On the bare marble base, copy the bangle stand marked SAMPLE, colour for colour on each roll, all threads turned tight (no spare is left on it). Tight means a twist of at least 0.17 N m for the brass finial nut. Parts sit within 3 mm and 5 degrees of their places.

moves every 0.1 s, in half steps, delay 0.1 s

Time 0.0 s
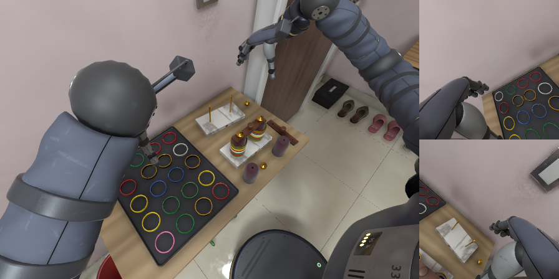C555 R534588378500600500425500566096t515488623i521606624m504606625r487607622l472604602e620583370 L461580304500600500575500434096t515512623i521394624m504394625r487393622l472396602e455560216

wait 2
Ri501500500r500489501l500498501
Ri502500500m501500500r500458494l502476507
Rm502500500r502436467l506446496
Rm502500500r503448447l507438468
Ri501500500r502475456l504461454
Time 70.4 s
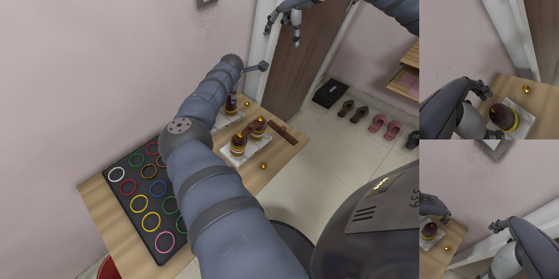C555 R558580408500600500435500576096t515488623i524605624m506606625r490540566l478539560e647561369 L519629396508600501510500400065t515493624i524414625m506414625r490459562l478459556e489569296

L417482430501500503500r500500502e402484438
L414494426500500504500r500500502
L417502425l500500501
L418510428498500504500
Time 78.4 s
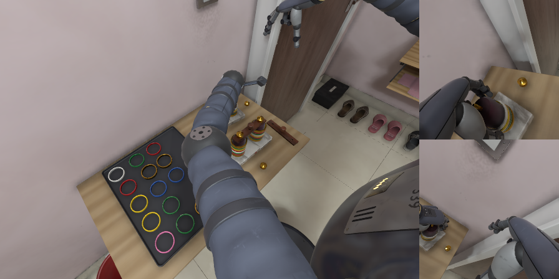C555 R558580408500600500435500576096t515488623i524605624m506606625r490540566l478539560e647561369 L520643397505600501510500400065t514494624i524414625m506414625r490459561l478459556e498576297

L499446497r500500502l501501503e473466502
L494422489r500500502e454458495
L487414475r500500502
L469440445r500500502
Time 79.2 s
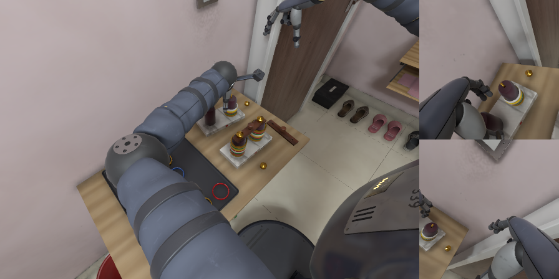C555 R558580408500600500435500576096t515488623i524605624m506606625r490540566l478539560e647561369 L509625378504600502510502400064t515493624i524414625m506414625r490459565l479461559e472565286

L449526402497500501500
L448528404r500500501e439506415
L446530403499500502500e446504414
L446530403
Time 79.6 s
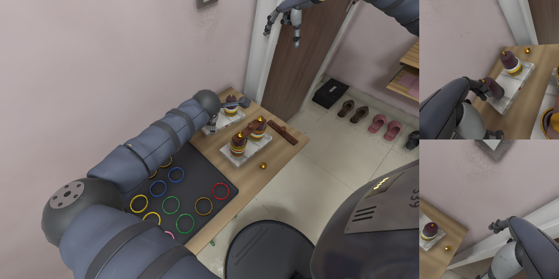C555 R558580408500600500435500576096t515488623i524605624m506606625r490540566l478539560e647561369 L498630357503600502510501401064t515493624i524414625m506414625r490460566l479461559e456567268

L448530404
L449530406497502501500
L449530406e471496405
L449528406499500502500e478496404
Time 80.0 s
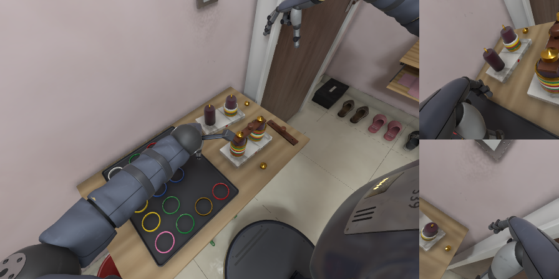C555 R558580408500600500435500576096t515488623i524605624m506606625r490540566l478539560e647561369 L486636336502600501509501400064t515493624i524414625m506414625r490460566l479461559e447569247

L449528406e484496400
L448530404e491490400
L447528405499500502500
L449528406
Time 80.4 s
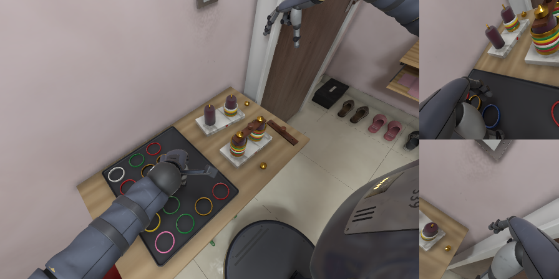C555 R558580408500600500435500576096t515488623i524605624m506606625r490540566l478539560e647561369 L475642315501600501510501400064t515493624i524414625m506414625r490460566l479461559e443568225

L453526412
L462520431
L475514452500500500500
L486508477
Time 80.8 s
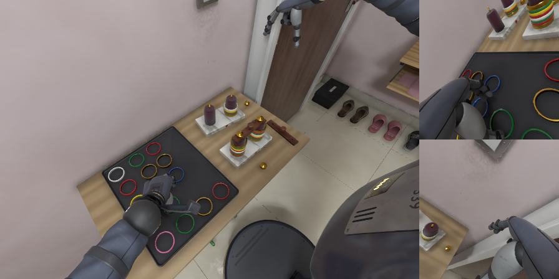C555 R558580408500600500435500576096t515488623i524605624m506606625r490540566l478539560e647561369 L466647298500600501510501400064t515493624i524414625m506414625r490460566l479461559e445565206

hold
L500500500499500502500
hold
hold
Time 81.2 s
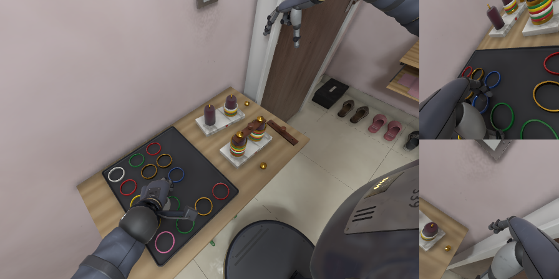C555 R558580408500600500435500576096t515488623i524605624m506606625r490540566l478539560e647561369 L464648296499600501509501400064t515493624i524414625m506414625r490460566l479461559e445564203

L500512500
L502526501
L502532501
L500532500
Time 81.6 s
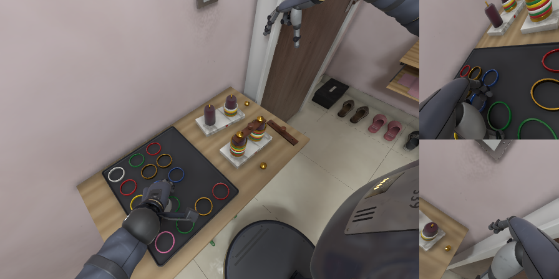C555 R558580408500600500435500576096t515488623i524605624m506606625r490540566l478539560e647561369 L465652296500600501509501400064t515493624i524414625m506413625r490460566l479461559e445566203

L500526500
L500518500
L500508500
hold
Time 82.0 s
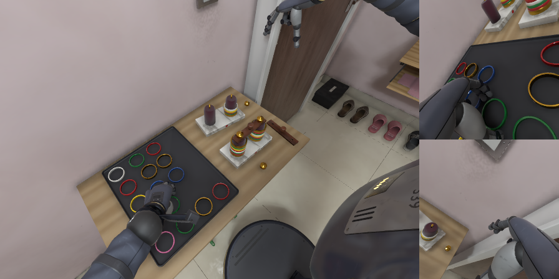C555 R558580408500600500435500576096t515488623i524605624m506606625r490540566l478539560e647561369 L465657297499600501509501400065t515493624i524414625m506414625r490460566l479461559e446569205

hold
Lt500491500i499509500m500508500
Lt500487500i499513500m500512500
Li500512500m500512500
Lt501498500i500503500m500508500
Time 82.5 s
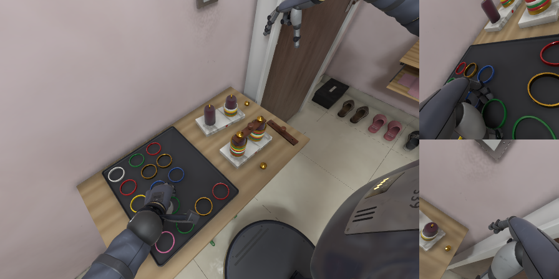C555 R558580408500600500435500576096t515488623i524605624m506606625r490540566l478539560e647561369 L465657296499600501510501400053t514490624i524422625m506421626r490460566l479461559e446569205

Lt501495500i500501500m500499499r500500499l500500499
Lt501494500m500499499r500500497l500500497
L502492501
L501470503t501492500i499503500m500502500r500500497e494478498
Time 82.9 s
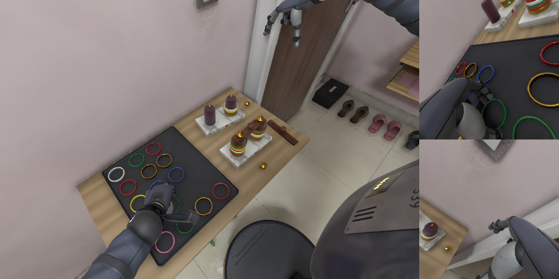C555 R558580408500600500435500576096t515488623i524605624m506606625r490540566l478539560e647561369 L465656296499600501510501400054t515490624i524422626m506421625r490460564l479461558e446569205

L510454517r500500497l500500498
L523452543l500499498
L537458566r500499497
L545464583l500499498
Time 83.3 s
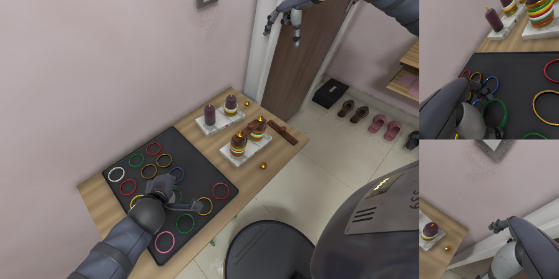C555 R558580408500600500435500576096t515488623i524605624m506606625r490540566l478539560e647561369 L468647303499600501510501400053t515489625i523421626m506421626r490460561l478460555e444566208

L548466590
L549468589e499504598
L549466589
L549466589500500500500
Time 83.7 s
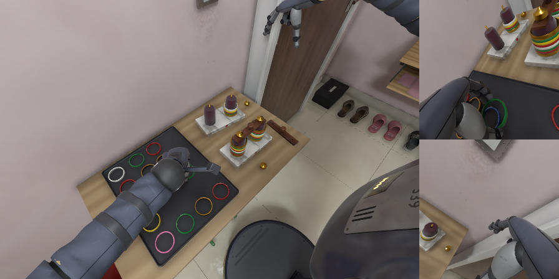C555 R558580408500600500435500576096t515488623i524605624m506606625r490540566l478539560e647561369 L479640322500600501509501400053t515489625i523421626m506421626r490459559l478459554e443568227

L549466589
L549466589501500498500e522494595
L549466589e528492592
L549468589500500500500e533490590
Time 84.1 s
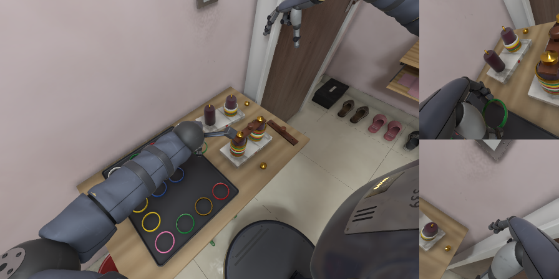C555 R558580408500600500435500576096t515488623i524605624m506606625r490540566l478539560e647561369 L490633342500600501510501400053t515489625i523421626m506421626r490459559l478459554e447568248

L550468587t499494499i500504499e540488589
L550466587e546490585
L549468589e551486583
L548474590
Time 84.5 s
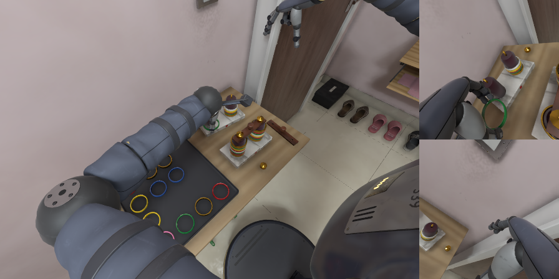C555 R558580408500600500435500576096t515488623i524605624m506606625r490540566l478539560e647561369 L500626361500600500510500400053t514489624i524422625m506421626r490459559l478459554e456566268

L550480591
L550484591
L550492591t501493500
L549504589
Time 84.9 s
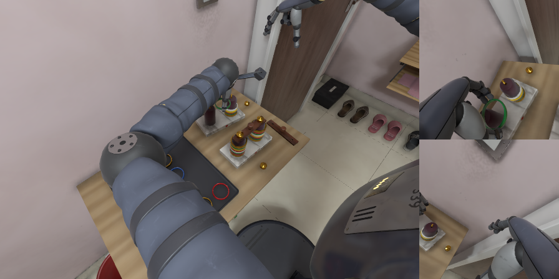C555 R558580408500600500435500576096t515488623i524605624m506606625r490540566l478539560e647561369 L511622381500600500510500400053t514489624i524422625m506421626r490459559l478459554e471564285

L544510575e586500552
L531512555
L516510533
L503506512501500498500
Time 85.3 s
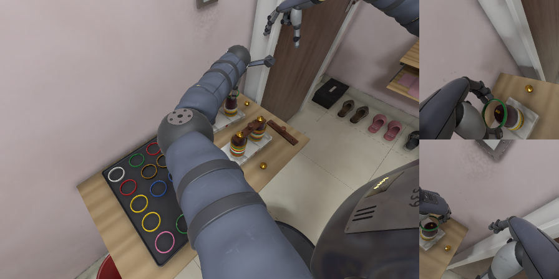C555 R559581409500600500435500576096t515488623i524605624m506606625r490540566l478539560e647561370 L520624396500600500509500400053t514489624i524421625m506421626r490459559l478459554e489564297

hold
hold
hold
L498524499
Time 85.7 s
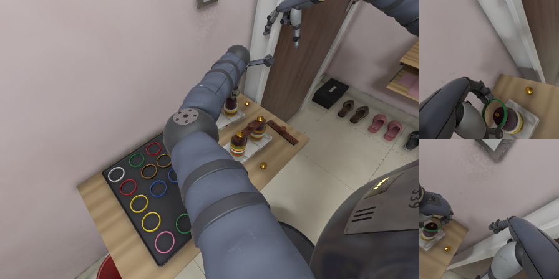C555 R558580408500600500435500576096t515488623i524605624m506606625r490540566l478539560e647561370 L520624397501600500509500400053t514489624i524421625m506421626r490459559l478459554e492565298

L496548500t502494500
L496562500
L498564499
L501552498502500501500
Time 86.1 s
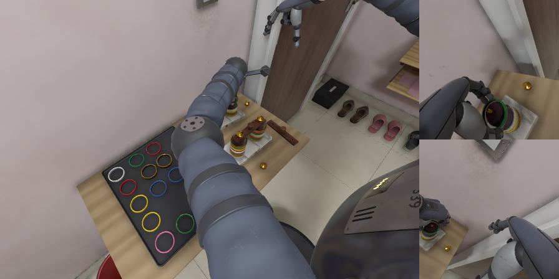C555 R558580408500600500435500576096t515488623i524605624m506606625r490540566l478539560e647561369 L519635397501600500509500400053t515489624i524422625m506421626r490459559l478459554e494570298

L500534500
L500516500
hold
hold
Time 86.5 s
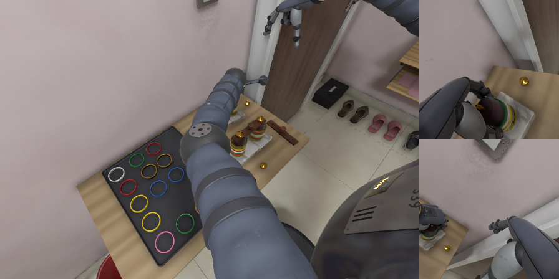C555 R558580408500600500435500576096t515488623i524605624m506606625r490540566l478539560e647561369 L520641397501600500509500400053t515489624i524422625m506421626r490459559l478459554e497574298

Lt500495500i500503500
Lt500498500i500501500m500501500
Lt500501500i500499500m500499500
Lt500502500i500498500m500498500
Lt500503500i500496500m500496500
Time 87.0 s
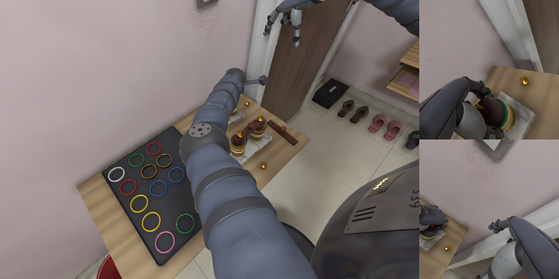C555 R558580408500600500435500576096t515488623i524605624m506606625r490540566l478539560e647561369 L520641397501600500509500400055t515490624i524421625m506420626r490459559l478459554e497574298

Lt500504500i500495500m500495500
Lt500502500i500495500m500494500r500500502l500501502
Ll501502503
L500496500
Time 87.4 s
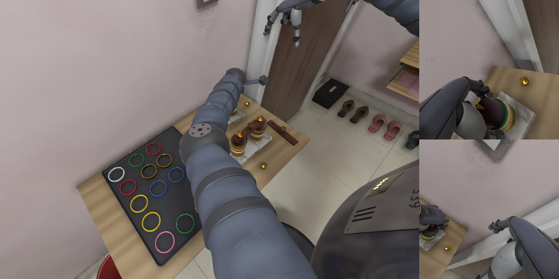C555 R558580408500600500435500576096t515488623i524605624m506606625r490540566l478539560e647561369 L519641397501600500509500400063t515493624i524416625m506416626r490459560l478460554e497574298

L500474500r500500502l501501503
L499450497
L498426488r500500502e459456495
L496416474r500500502l500500501
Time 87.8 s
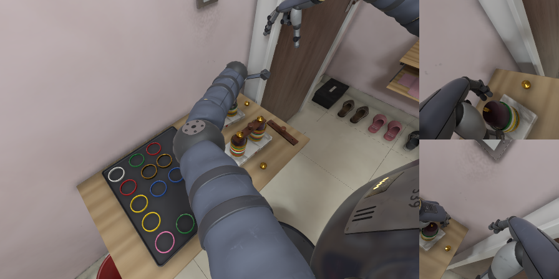C555 R558580408500600500435500576096t515488623i524605624m506606625r490540566l478539560e647561369 L520634397501600501509501400064t515493624i524414625m506413626r490459563l479461558e495572298

L492432442l500500501
L485456413r500500502
L483476399l500499501
L482486394r500501501e422488443
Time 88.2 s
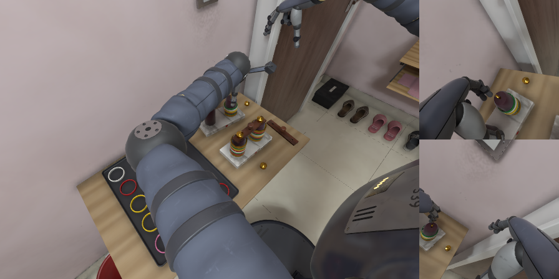C555 R558580408500600500435500576096t515488623i524605624m506606625r490540566l478539560e647561369 L517621383501600501510501400064t515493624i524414625m506413626r490459565l479461559e478564291

L485494393e430490440
L485500393497500501500e436496436
L485504393e443500434
L484510395e449502432
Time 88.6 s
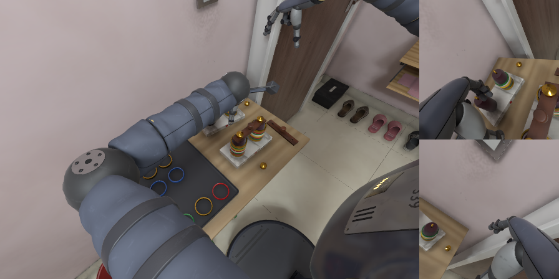C555 R558581408500600500435500576096t515488623i524605624m506606625r490540566l478539560e647561369 L514619360500600501510501400064t515493624i524414625m506413626r490460566l479461559e462562277

L483520397
L485532398
L486542400500500500500
L486550407
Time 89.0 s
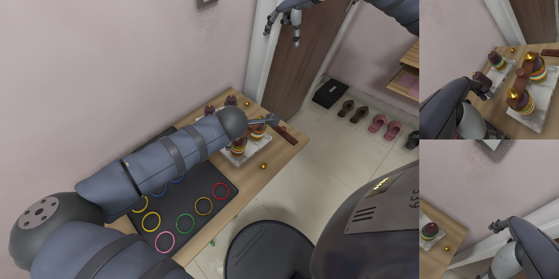C555 R558580408500600500435500576096t515488623i524605624m506606625r490540566l478539560e647561369 L511623340500600501510501400064t515493624i524414625m506413626r490460566l479461559e452565262

L488558412
L488564416e486530431
L489568424e490530432
L491568431e496532437
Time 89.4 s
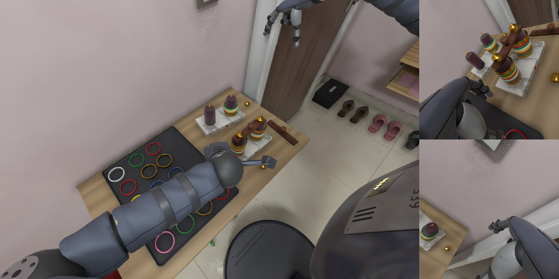C555 R558580408500600500435500576096t515488623i524605624m506606625r490540566l478539560e647561369 L508637318500600502510502401064t515493624i524414625m506413626r490460566l479461559e447572245

L492556447
L493538465
L496520483
hold
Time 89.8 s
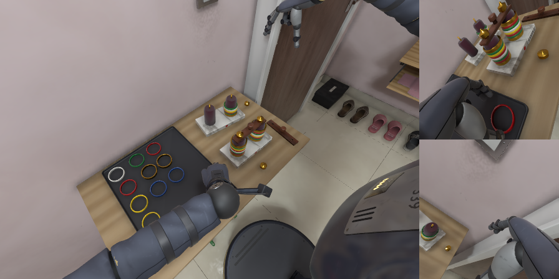C555 R558580408500600500435500576096t515488623i524605624m506606625r490540566l478539560e647561369 L506648308500600501510501400064t515493624i524414625m506413626r490460566l479461559e447578234

hold
L500500500
L501502498
L501512498
L501522498
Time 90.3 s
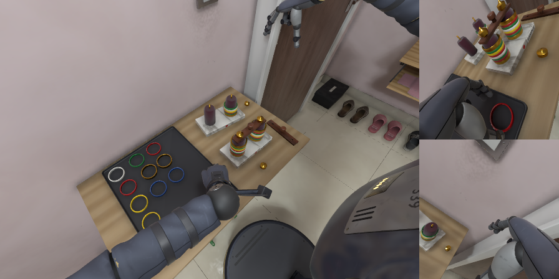C555 R558580408500600500435500576096t515488623i524605624m506606625r490540566l478539560e647561369 L506648308500600501510501400064t515493624i524414625m506413626r490460566l479461559e447579233

L502530501
L501532503
L500526500
L498518499
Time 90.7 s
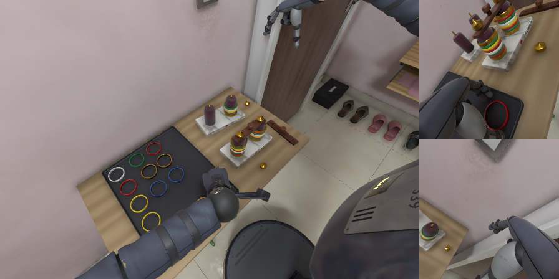C555 R558580408500600500435500576096t515488623i524605624m506606625r490540566l478539560e647561369 L507654308500600501510501400064t515493624i524414625m506413626r490460566l479461559e449582233

L501510498
hold
Lt500499500
L500502500m500501500
